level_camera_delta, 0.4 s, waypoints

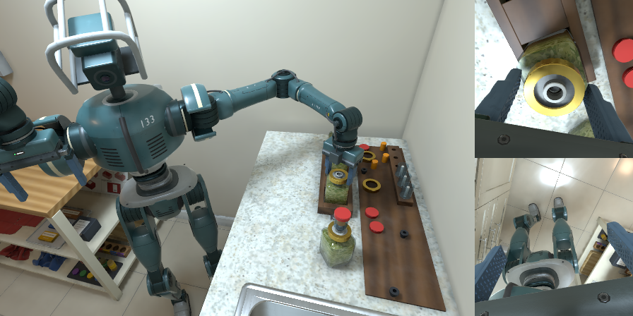R -436 365 426, 0 100 0, -96 0 -29, 110. L 262 630 675, 0 100 0, 64 0 -77, 68. Base. Camera 761, -7 61 79, 99 11 0

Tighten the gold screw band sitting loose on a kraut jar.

R500500500 L500500500500500500479 B500500500
